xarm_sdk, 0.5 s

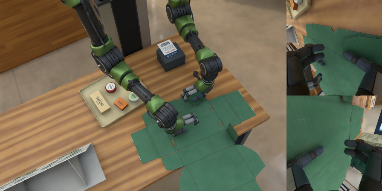R 526 19 29, 9 74 -67, 6 66 75, 45, tips 0 -32 130, 12 31 131, -12 31 131. L 407 80 32, -6 -66 -75, 7 74 -67, 43, tips 0 29 128, 12 -30 131, -12 -30 131. Base. Camera 940 -318 1141, -51 17 -84, 46 88 -10
right.set_servo_cartesian([526.3, 18.8, 28.8, 131.7, 0.7, 174.1])
right.set_gripper_position(306)
right.move_thumb(0.0, -31.6, 129.5)
right.move_index(11.5, 30.8, 130.6)
right.move_middle(-11.5, 30.8, 130.6)
left.set_servo_cartesian([407.1, 79.5, 32.0, -138.3, 0.3, 174.7])
left.set_gripper_position(287)
left.move_thumb(0.0, 29.5, 128.1)
left.move_index(11.5, -30.2, 130.9)
left.move_middle(-11.5, -30.2, 130.9)
base.move(0.0, 0.0, 0.0)

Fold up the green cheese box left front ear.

right.set_servo_cartesian([524.7, 17.9, 18.3, 130.2, 0.2, 174.5])
right.set_gripper_position(405)
right.move_thumb(0.0, -51.3, 133.3)
right.move_index(11.5, 30.9, 130.5)
right.move_middle(-11.5, 30.9, 130.5)
left.set_servo_cartesian([411.9, 97.7, 70.3, -138.1, 0.2, 175.7])
left.set_gripper_position(327)
left.move_thumb(0.0, 35.5, 131.1)
left.move_index(11.5, -30.2, 130.8)
left.move_middle(-11.5, -30.2, 130.8)
base.move(0.2, -0.1, 0.0)
